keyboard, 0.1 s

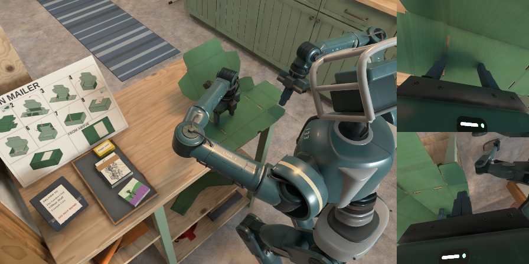R 311 834 828, -29 93 -24, 66 1 -75, 0. L 87 891 803, 0 100 2, 75 -1 66, 72. Base. Camera 1761, -1 77 63, 100 2 0

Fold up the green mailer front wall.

R> a9 f10 s18 i1 l1 z5 L> f3 x3
